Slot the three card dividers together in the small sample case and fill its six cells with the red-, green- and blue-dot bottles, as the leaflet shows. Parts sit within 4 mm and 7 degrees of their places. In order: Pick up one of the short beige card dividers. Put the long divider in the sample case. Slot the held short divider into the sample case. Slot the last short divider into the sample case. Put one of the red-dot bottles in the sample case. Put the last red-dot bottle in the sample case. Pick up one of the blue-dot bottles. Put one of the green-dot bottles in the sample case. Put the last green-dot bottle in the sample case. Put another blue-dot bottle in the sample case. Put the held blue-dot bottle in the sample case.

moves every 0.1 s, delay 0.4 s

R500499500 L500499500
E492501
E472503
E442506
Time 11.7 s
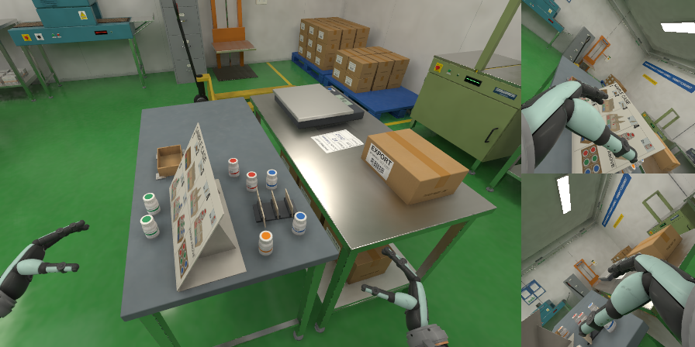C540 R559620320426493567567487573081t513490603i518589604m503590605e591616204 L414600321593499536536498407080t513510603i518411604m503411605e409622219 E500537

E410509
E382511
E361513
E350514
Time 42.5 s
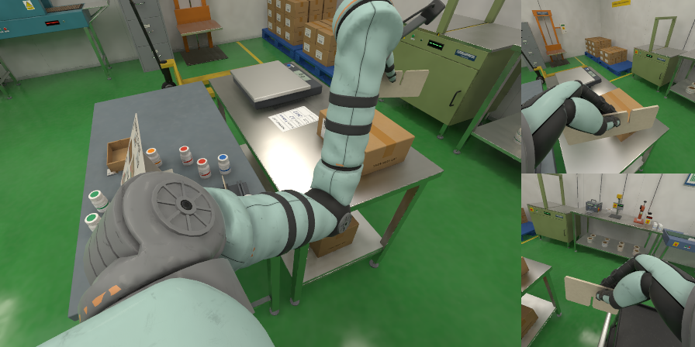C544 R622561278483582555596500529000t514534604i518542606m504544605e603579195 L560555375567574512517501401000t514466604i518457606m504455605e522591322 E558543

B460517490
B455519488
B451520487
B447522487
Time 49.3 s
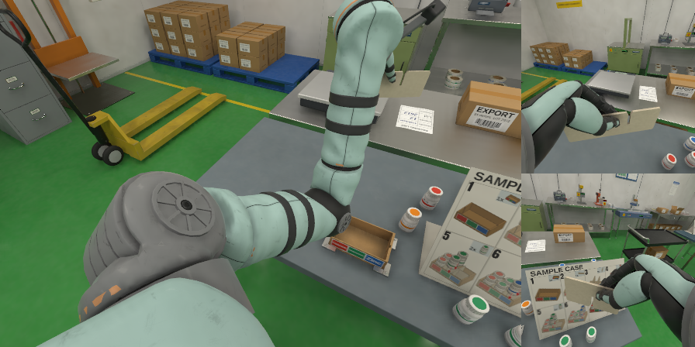C544 R623561278484582555596499529000t514534604i518542606m505544604e607579194 L561555376567573512517501401000t512466604i518458605m504455605e526591320 E558543

Lt507469482m500509495 B474558485
B475556485
B476554485
Rm499491495 Lm501507496 B477552486
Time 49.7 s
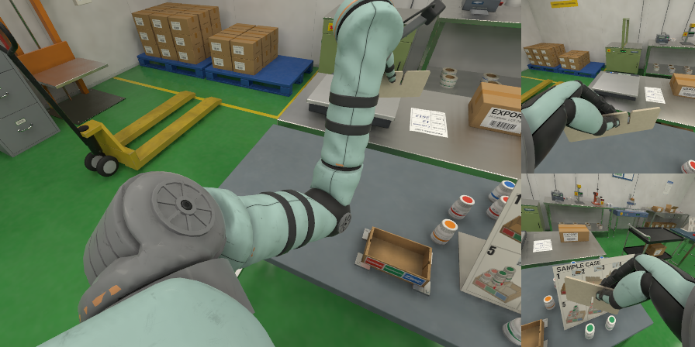C544 R623560278484582555596499529000t514534604i518542606m505544604e607579194 L561555376567573512517501401000t512466604i518458605m504455605e526591320 E558543

B478550487
B479547487
Rm501494497 B480544488
Rm502495498 B482541489
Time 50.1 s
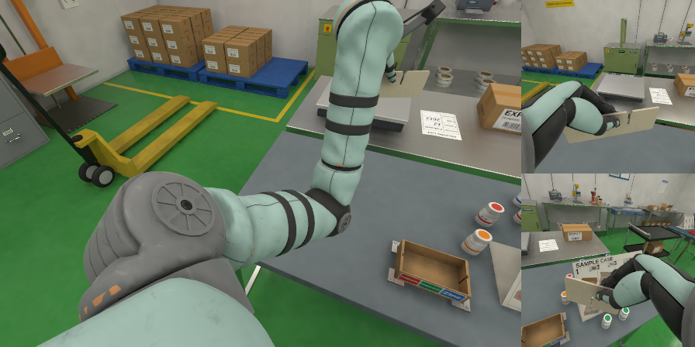C544 R623561278484582555596499529000t514534604i518542606m505544604e607579195 L561555376567573512517501401000t513466604i518458605m503455605e525591320 E558543

Lm500509496 B483539490
Ri496475485m501493496 B484535491
Rm501491495 B485532491
B487529492
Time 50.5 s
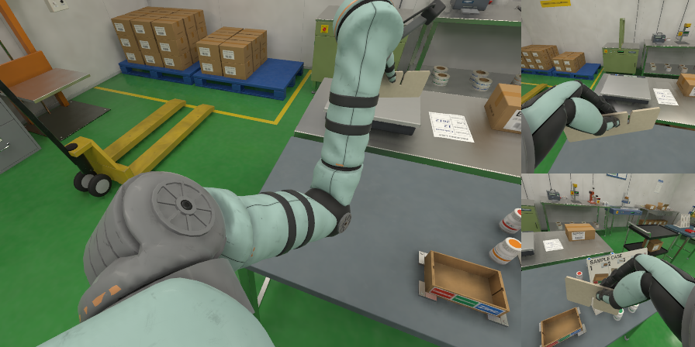C544 R623561278484582555596499529000t513534604i518543606m502544605e606579194 L561555376567573512517501401000t513466604i518458605m504455605e525591321 E558543

B489526493
B490523494
B491519495
B493516496
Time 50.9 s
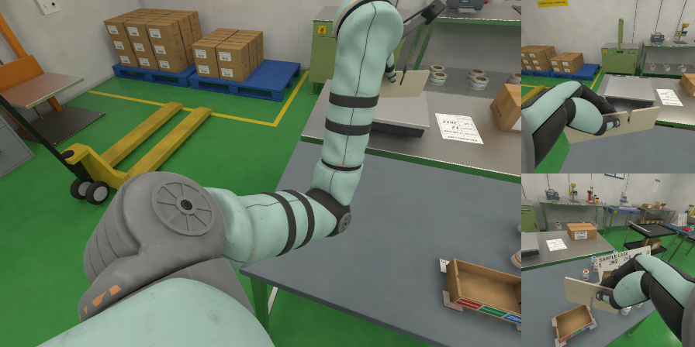C544 R623561278484582555596499529000t513534604i518542606m503545605e604579195 L561555376567573512517501401000t513466604i518458605m503455605e523591322 E558543

B494512497
Rm500490494 B496509497
B498505498
hold
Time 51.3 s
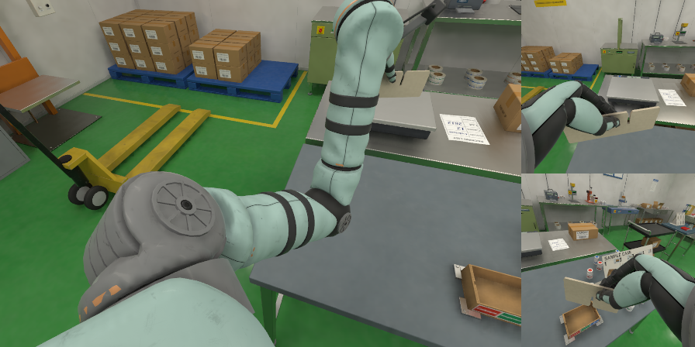C544 R623561278484582555596499529000t513534604i518542606m504545605e604579195 L561555376567573512517501401000t513466604i518458605m503455605e523591322 E558543

Rm499489494
hold
Rm498488493
Rt505529484i496476486m497487492
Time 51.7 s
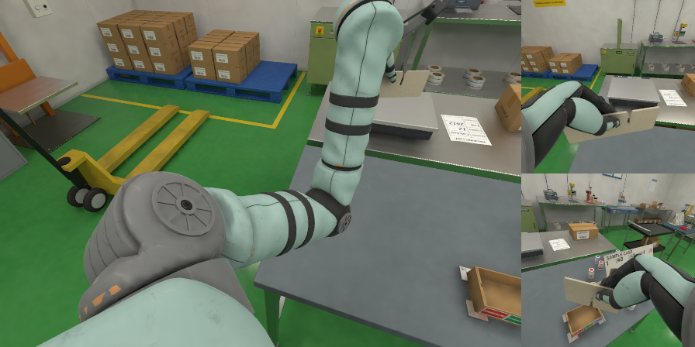C544 R623560278484582555596499529000t514534604i518542605m506545605e604579195 L561555376567573512517501401000t513466604i518458605m503455605e523591322 E558543

Rm498489494
Rm501495498
hold
hold
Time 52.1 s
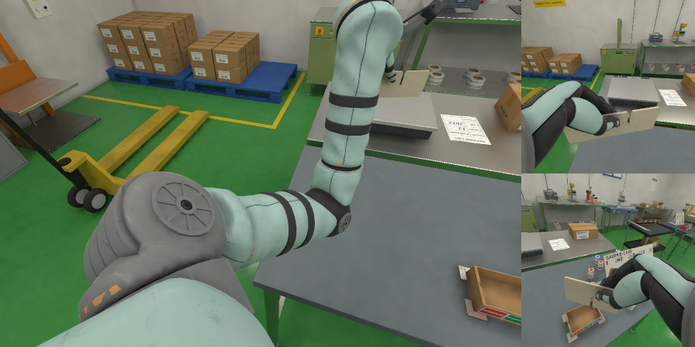C544 R622561278484582555596500529000t514534604i518542606m504544605e603579196 L560555376567573512517501401000t513466604i518458605m503455605e523591322 E558543

R499499499i496475485m501493496 L499499499
R499504499e506497492 L499504499e511503489
R499512500e512496483 L499512500e522507479
R501519499e513501482 L501519499e526511476
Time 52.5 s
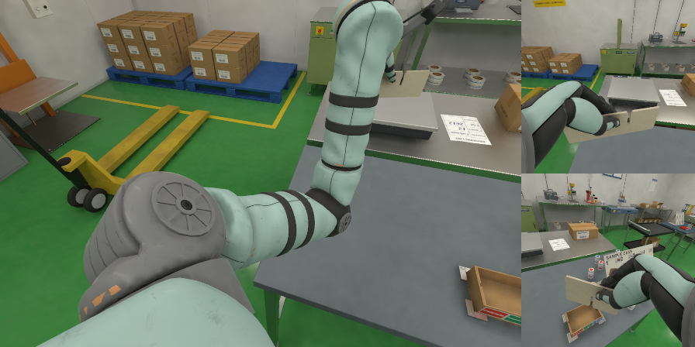C544 R622561278484582555596499529000t514534604i518543606m503544605e603579196 L561555376567573512517501401000t513466604i518458605m503455605e523591322 E558543

R501524499e512505483 L502524499e524514477
R500525499500500501500e511507486 L501525499e521515480
R499521499e510508490 L499522499e518514485
R498519500e509508492 L498520499500500501500e517513488
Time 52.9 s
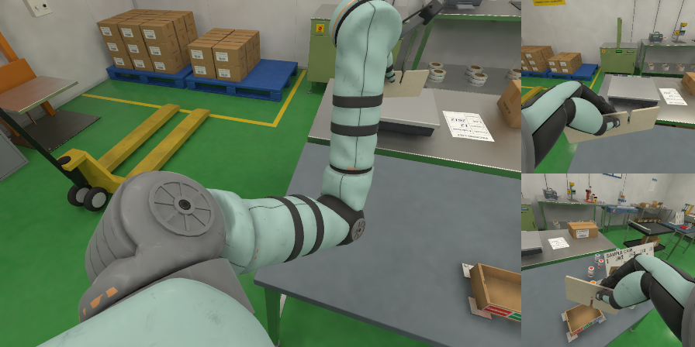C544 R622561278484582555596499529000t514534604i518542606m503544605e605575191 L560556375567573512517500401000t513466604i518458605m503455605e527589317 E558543

R498518500e509508493 L498519499e516511489
R498517499e508507494 L499517500e516511490
R498516499e508506494 L499515500e516509491
R498515499e508503493 L498515499e517506489
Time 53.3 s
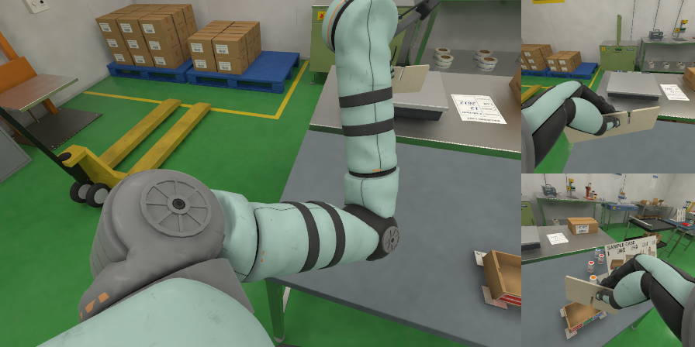C545 R618563276483582555596500529000t514534604i518542606m503544605e606568183 L556557373567574512517500401000t513466604i518458605m503455605e532586305 E558543

R498510499e508499494 L498510498e518501489
R498502499e506493495 L497502498501499499500e515494490
R497497499e502493497 Le508494493
R497496499e500497499
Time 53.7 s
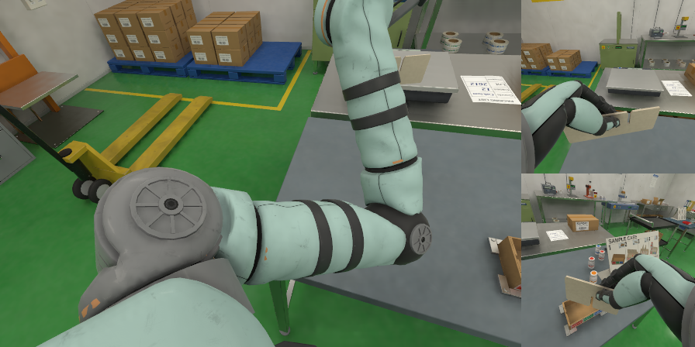C546 R614561273483582555596500529000t514534604i518542606m503544605e606561177 L552555371566574512517500401000t513466604i518458605m503455605e535580298 E558543

R498498499500500499500e499501501
Re500502500
hold
hold
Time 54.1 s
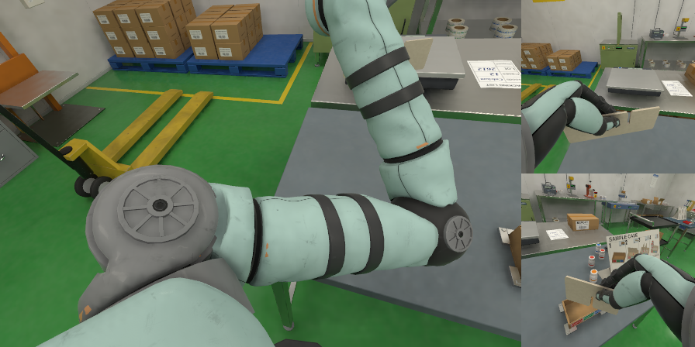C546 R611557272483582555596500529000t514534604i518542606m503544605e606553173 L548551369567573513517501402000t513466604i518458605m503455605e539573293 E558543

hold
R498499500 E486498
E459493
E425487
